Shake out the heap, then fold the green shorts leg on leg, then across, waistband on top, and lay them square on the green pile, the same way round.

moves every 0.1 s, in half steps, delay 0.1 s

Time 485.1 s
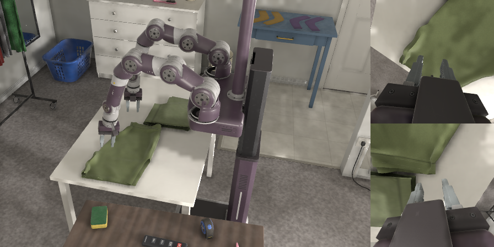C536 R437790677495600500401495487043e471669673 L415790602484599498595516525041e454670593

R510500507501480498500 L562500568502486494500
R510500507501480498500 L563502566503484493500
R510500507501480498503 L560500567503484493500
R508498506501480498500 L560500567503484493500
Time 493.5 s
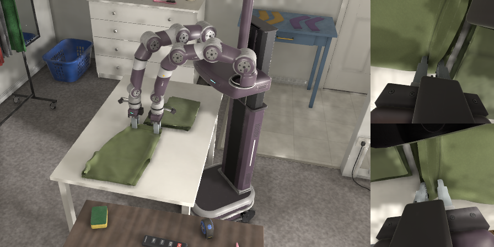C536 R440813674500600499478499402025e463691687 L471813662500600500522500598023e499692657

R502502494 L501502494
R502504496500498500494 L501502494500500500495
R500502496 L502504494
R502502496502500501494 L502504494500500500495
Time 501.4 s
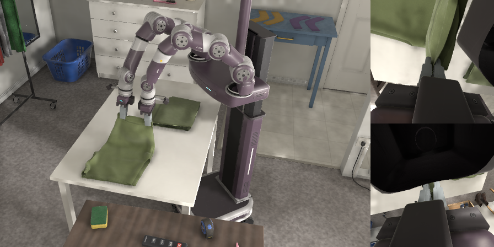C536 R431769631489599493479491403011e470656662 L463772623499600500521500598008e501656623

R512498533 L514498534 B512512500
R512498533 L513498536 B512513500
R514498534 L513498536 B513513500
R513498536 L512498533 B513513500
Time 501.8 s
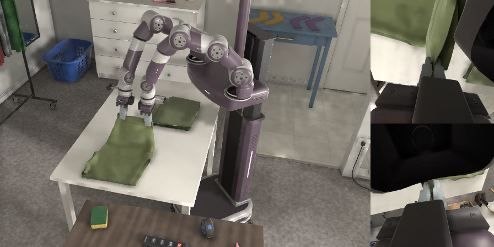C536 R431769631490599493479491403011e468653658 L463772623500600500521500598008e500655621

R512498533 L512498533 B512513500
R512498533 L514498534 B512513500
R513498536 L516498535 B512513500
R514498534 L514498534 B512513500
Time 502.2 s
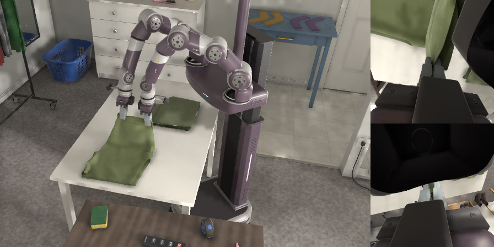C536 R431769631490599493479491403011e466651655 L463772623500600500521500598008e498654619

R512498533 L512498533 B512512500
R512498533 L513498532 B512512500
R510498533 L511498531 B512512500
R513498532 L513498532 B512512500
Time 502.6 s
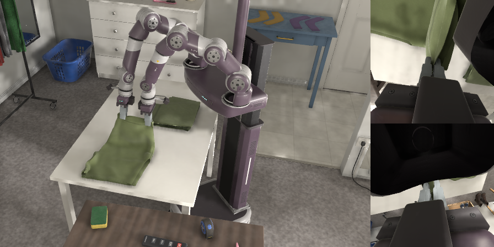C536 R431769631490599493479491403011e463648651 L463772623499600500521500598008e497654616

R512498529 L513498530 B511511500
R512498529 L512498529 B510511500
R512498529 L512498529 B510511500
R511498526 L512498527 B510510500
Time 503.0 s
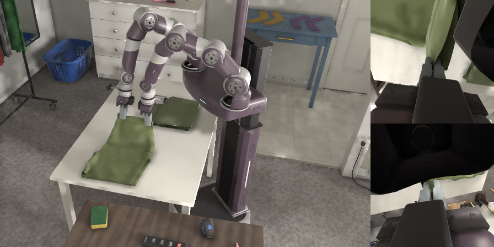C536 R431769631490599493479491403011e461647648 L463772623500600500521500598008e497654614

R511498526 L511498524 B510510500
R509498525 L509498525 B509510500
R509498524 L508498523 B508509500
R510498522 L510498522 B508508500
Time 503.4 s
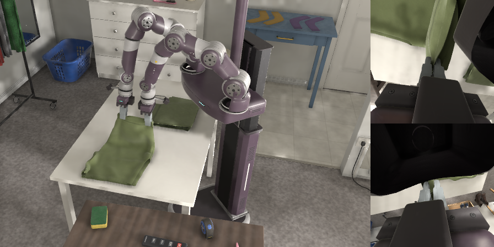C536 R431769631490599493479491403011e459646645 L463772623500600500521500598008e496654612

R510498522 L511498520 B508507500
R507498518 L508498517 B507507500
R506498516 L506498516 B506506500
R507498514 L507498514 B505506500
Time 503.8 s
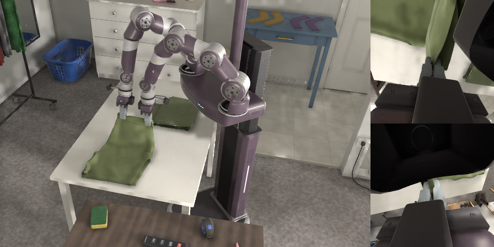C536 R431769631490599493479491403011e457645644 L463772623500600500521500598008e496654611

R508498512 L508498512 B504505500
R508498512 L507498509 B504504500
R507498509 L508498508 B504503500
R503498508 L504498506 B503502500
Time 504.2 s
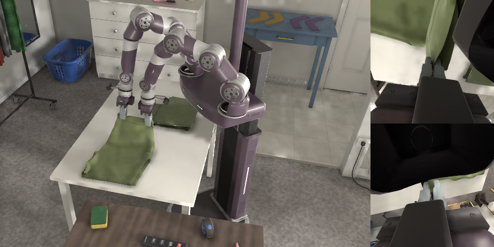C536 R431769631490599493479491403011e457645643 L463772623499600500521500598008e496654610

L503498503 B502502500
R504498502 L503498503
hold
R504498500 L504498500
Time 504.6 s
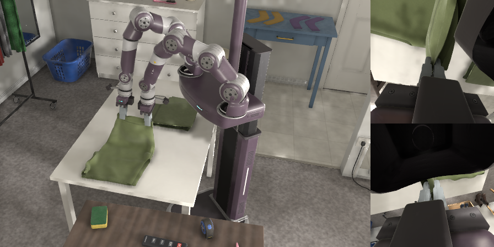C536 R431769631490599493479491403011e457645643 L463772623500600500521500598008e495654609

hold
hold
hold
hold
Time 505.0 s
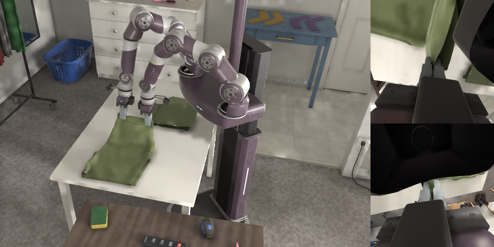C536 R431769631490599493479491403011e457645643 L463772623500600500521500598008e495654609

hold
R503496499 L503496499
R500484489500500500500 L501486492
R498472480501500498500 L499474482
R496462468502500494500 L497464471
